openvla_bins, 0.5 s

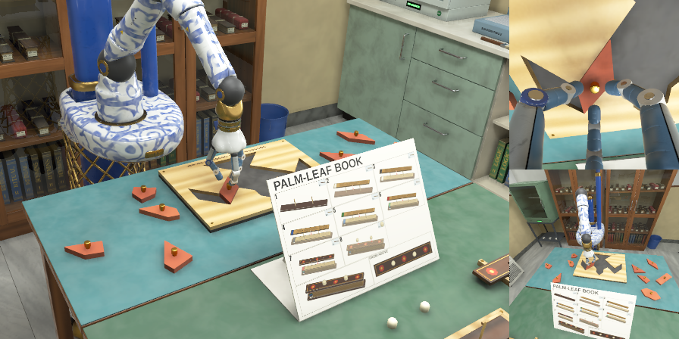R -71 19 1540, -3 86 50, 99 9 -10, 32, tips 0 -24 146, 21 12 147, -21 12 146. Base. Camera 849, 4 -87 -50

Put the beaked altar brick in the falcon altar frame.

65 118 118 128 140 136 59 128 128 128 128 128 128 128 128 128 128 128 128
